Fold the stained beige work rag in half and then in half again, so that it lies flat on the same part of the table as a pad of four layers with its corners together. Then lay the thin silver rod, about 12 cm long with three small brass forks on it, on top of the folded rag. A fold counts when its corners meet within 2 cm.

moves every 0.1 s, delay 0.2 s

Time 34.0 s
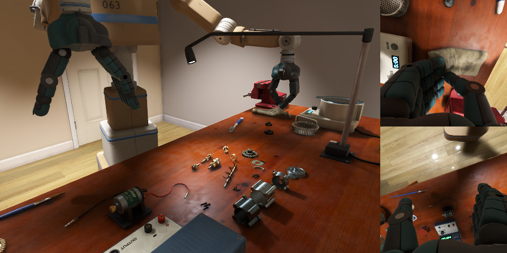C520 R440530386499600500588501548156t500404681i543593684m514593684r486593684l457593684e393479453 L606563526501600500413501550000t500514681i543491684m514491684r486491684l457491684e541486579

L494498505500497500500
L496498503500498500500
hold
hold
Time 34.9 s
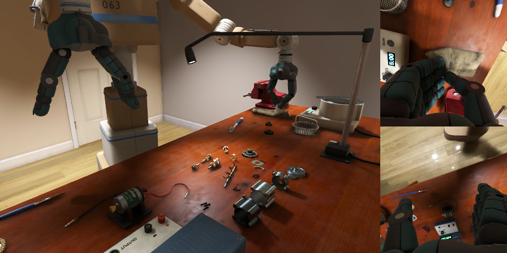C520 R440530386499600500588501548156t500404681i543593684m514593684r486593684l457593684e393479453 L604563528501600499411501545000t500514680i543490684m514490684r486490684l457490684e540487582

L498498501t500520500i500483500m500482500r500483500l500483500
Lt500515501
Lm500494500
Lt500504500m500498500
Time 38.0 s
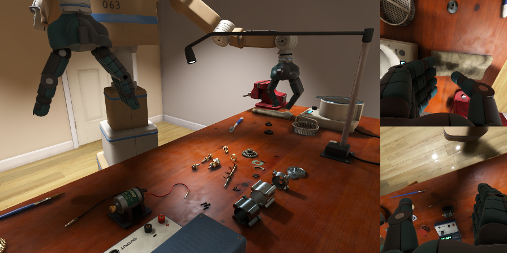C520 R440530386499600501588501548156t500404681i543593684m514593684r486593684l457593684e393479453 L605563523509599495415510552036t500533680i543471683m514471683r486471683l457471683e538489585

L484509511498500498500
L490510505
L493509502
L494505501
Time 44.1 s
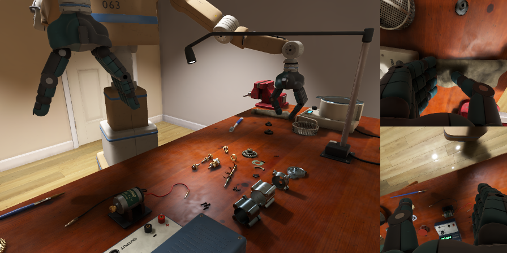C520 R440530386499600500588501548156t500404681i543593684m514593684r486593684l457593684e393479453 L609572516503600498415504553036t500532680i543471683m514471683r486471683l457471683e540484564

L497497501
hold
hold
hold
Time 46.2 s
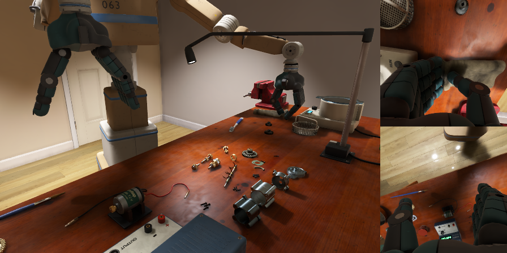C520 R440530386499600501588501548156t500404681i543593684m514593684r486593684l457593684e393479453 L609572516503600498415503553009t500522680i543487683m514487683r486487683l457487683e540484563

Lt500501501i500505500m500505500r500505500l500505500
Li500505500m500505500r500505500l500505500
L497499501t500499500i500501500m500501500r500501500l500501500
Lt500490497i500504498m500504498r500504498l500504498
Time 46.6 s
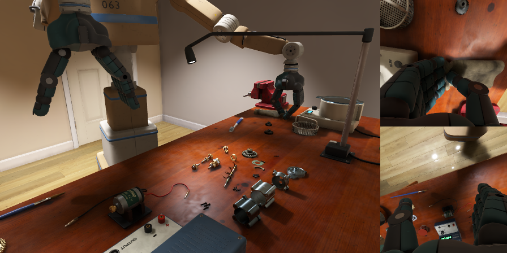C520 R440530386499600501588501548156t500404681i543593684m514593684r486593684l457593684e393479453 L609572516503600498415503553002t500521680i543493684m514493684r486493684l457493684e540483563

Lt500482492i500507496m500507496r500507496l500507496
L497500501t500478491i500509496m500509496r500509496l500509496
Lt500480491
hold
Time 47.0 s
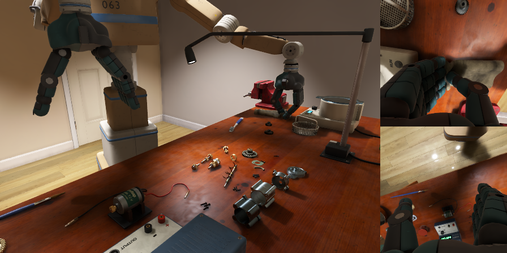C520 R440530386499600500588501548156t500404681i543593684m514593684r486593684l457593684e393479453 L609573516503600498415504553000t500519679i543495683m514495683r486494683l457495683e540483563

hold
L497495501
L496492502
L495488503
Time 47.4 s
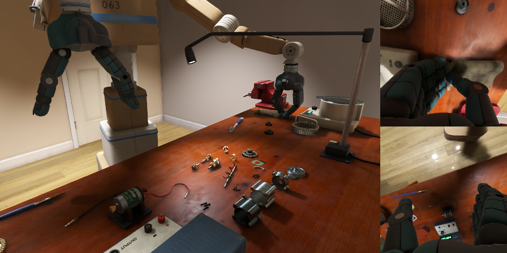C520 R440530386499600501588501548156t500404681i543593684m514593684r486593684l457593684e393479453 L609572516503600498415504553000t500519679i543495683m514495683r486495683l457495683e540483563

L494482503
L494478503
L494479503
L496484503
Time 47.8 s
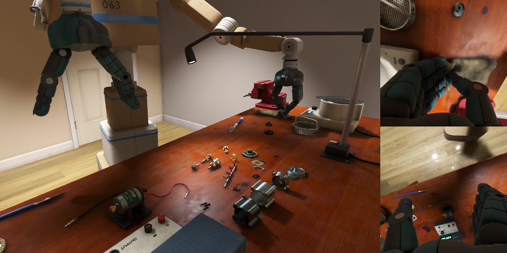C520 R440530386499600501588501548156t500404681i543593684m514593684r486593684l457593684e393479453 L607566517504600498415504553000t500519679i543495683m514495683r486495683l457495683e540486570

L497489501
hold
L498497501
hold
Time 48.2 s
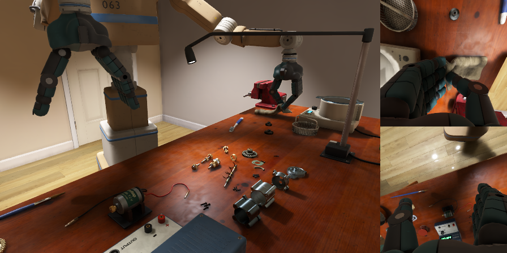C520 R440530386499600501588501548156t500404681i543593684m514593684r486593684l457593684e393479453 L607562518504600498415504553000t500519679i543495683m514495683r486495683l457495683e540486573

hold
hold
hold
L499498501
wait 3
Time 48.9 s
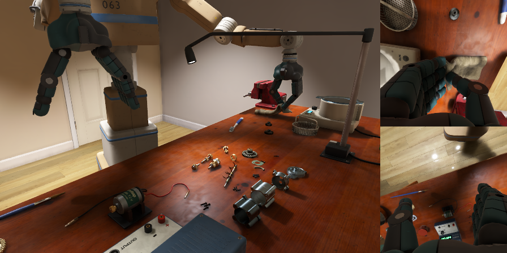C520 R440530386499600501588501548156t500404681i543593684m514593684r486593684l457593684e393479453 L607562518503600498415504553000t500519679i543495683m514495683r486495683l457495683e540485573

L496497502
L493496504
L490493506499500499500
L487492508498500498500
L484494511
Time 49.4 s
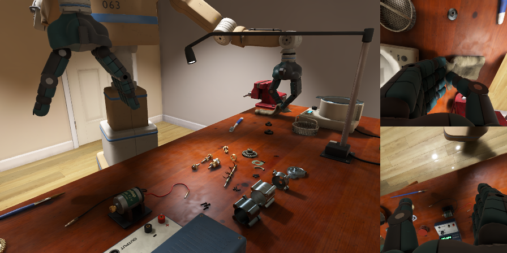C520 R440530386499600501588501548156t500404681i543593684m514593684r486593684l457593684e393479453 L605561519504600498415505553000t500519679i543495683m514495683r486495683l457495683e540487577

L482497511499501499500
L482501510499501499500
L484506510499500499500
L487508508
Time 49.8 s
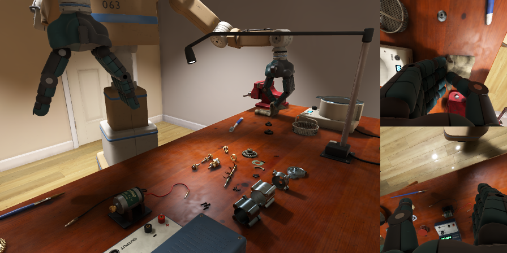C520 R440530386499600501588501548156t500404681i543593684m514593684r486593684l457593684e393479453 L599560523507600496416508554000t500519679i543495683m514495683r486495683l457495683e538490586

L490509506
L493507504
L495504503
hold
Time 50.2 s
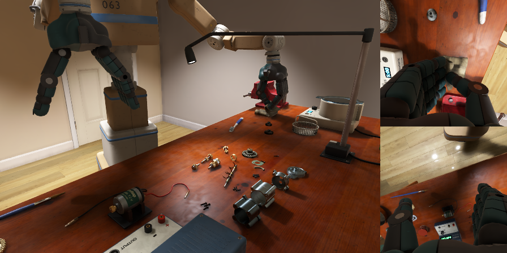C520 R440530386499600501588501548156t500404681i543593684m514593684r486593684l457593684e393479453 L594565526507600495416509554000t500519679i543495683m514495683r486495683l457495683e534493593

L499499501
L499498501
hold
hold
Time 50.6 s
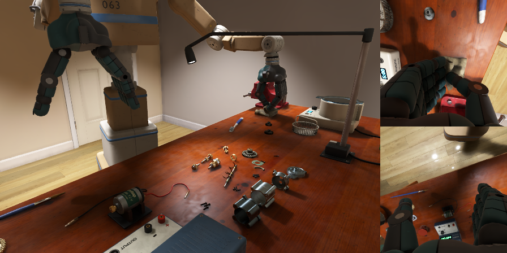C520 R440530386499600500588501548156t500404681i543593684m514593684r486593684l457593684e393479453 L593566526507600495416509554000t500519679i543495683m514495683r486495683l457495683e534493593

Lt500482493i500505497m500505497r500505497l500505497
Lt500492497i500496499m500496499r500496499l500496499
Lt500504500i500487500m500487500r500487500l500487500
Lt500510501i500487500m500487500r500487500l500487500
Lt500513502i500485501m500483501r500483501l500485501
Lt500509502r500489501
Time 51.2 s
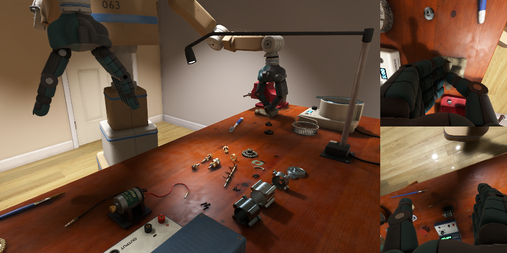C520 R440530386499600501588501548156t500404681i543593684m514593684r486593684l457593684e393479453 L593566526507600495416509554009t500520679i543485683m514485683r486485683l457485683e534493593

Lt500505501m500493501
Lm500498500r500498500
hold
hold
L501498499501501501500
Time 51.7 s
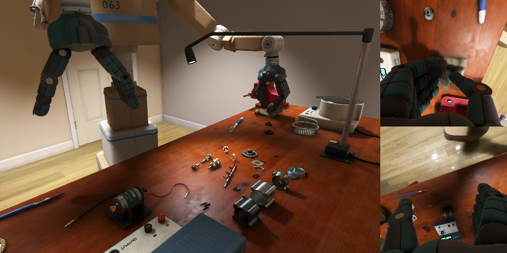C520 R440530386499600501588501548156t500404681i543593684m514593684r486593684l457593684e393479453 L593566526507600495416509554027t500528681i543475684m514475684r486475684l457475684e534493593

L503499498502502503500
L506500497504504505500
L508501496506505507500
L506502496507505509500
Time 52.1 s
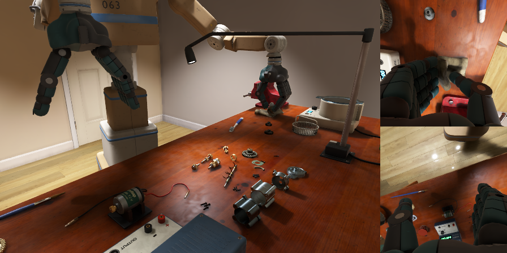C520 R440530386499600500588501548156t500404681i543593684m514593684r486593684l457593684e393479453 L595566525504600497417504556027t500528681i543475684m514475684r486475684l457475684e535493590

L501503499507504509500
L495501502505501506500
L491498505504498504500
L487496508502496502500
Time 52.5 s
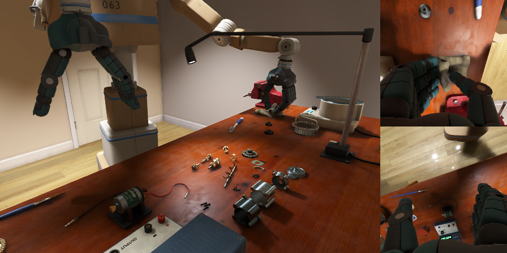C520 R440530386499600500588501548156t500404681i543593684m514593684r486593684l457593684e393479453 L597569524489599508421487560027t500528681i543475684m514475684r486475684l457475684e539487571

L486495508501495501500
L487495508501496501500
L489494506500496500500
L491495505
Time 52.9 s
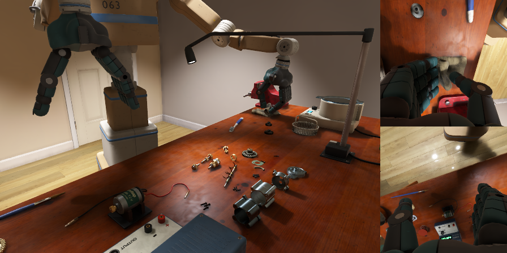C520 R440530387499600500588501548156t500404681i543593684m514593684r486593684l457593684e393480453 L592568527486599510419483556027t500528681i543475684m514475684r486475684l457475684e538488574

L494497504
L497497502500499500500
hold
hold
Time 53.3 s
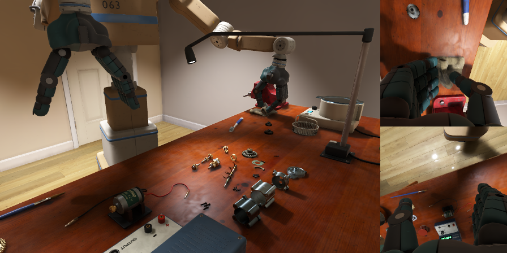C520 R440530386499600501588501548156t500404681i543593684m514593684r486593684l457593684e393479453 L589567528486599509417483553027t500528681i543475684m514475684r486475684l457475684e537490579

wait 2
L497497501
L495495502500500501500
L492494505
L490494506
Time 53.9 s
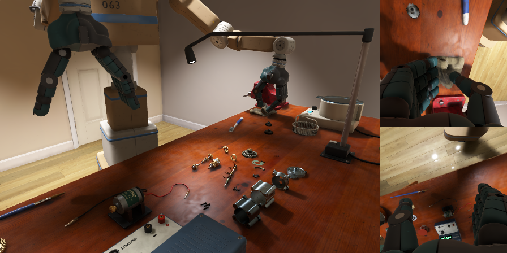C520 R440530386499600500588501548156t500404681i543593684m514593684r486593684l457593684e393479453 L589567529486599509417483553027t500528681i543475684m514475684r486475684l457475684e537490579

L488495507
L488495508
L490496506
L493497504
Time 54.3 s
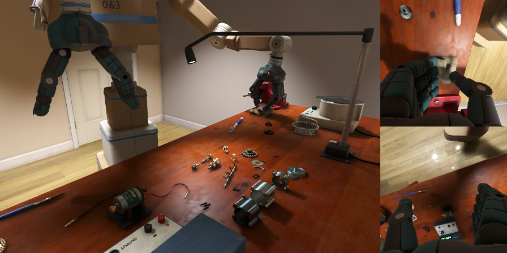C520 R440530386499600501588501548156t500404681i543593684m514593684r486593684l457593684e393479453 L584565531485598509417483553027t500528681i543475684m514475684r486475684l457475684e536492586

hold
hold
hold
hold
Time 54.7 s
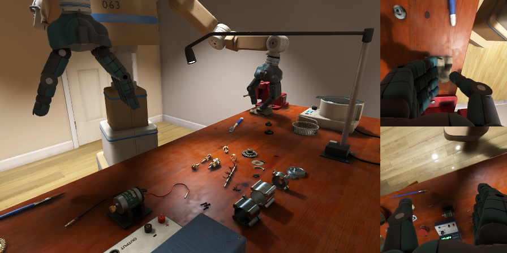C520 R440530386499600501588501548156t500404681i543593684m514593684r486593684l457593684e393479453 L583565532485598509417482553027t500528681i543475684m514475684r486475684l457475684e535492587

L497498502
L495498504
L492498506
L489498507
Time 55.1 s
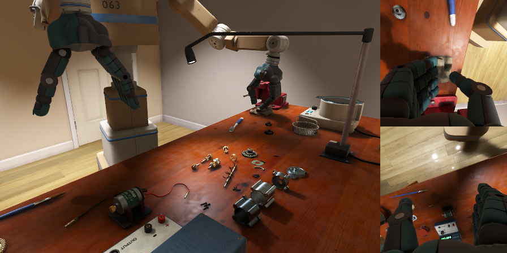C520 R440530386499600501588501548156t500404681i543593684m514593684r486593684l457593684e393479453 L582565533485598509417482553027t500528681i543475684m514475684r486475684l457475684e535492588

L487498508
L487498509
L487498509
L486497509500500500500
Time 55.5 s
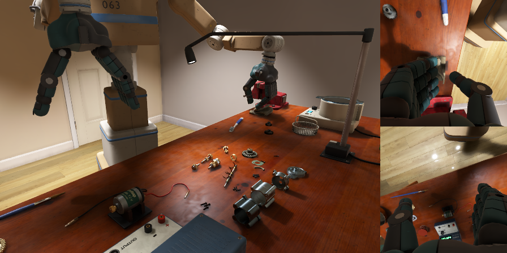C520 R440530386499600501588501548156t500404681i543593684m514593684r486593684l457593684e393479453 L578565536485598509417483553027t500528681i543475684m514475684r486475684l457475684e534493593

L487493507499500499500
L489489507499500498500
L492484506498500497500
L494482504497500496500
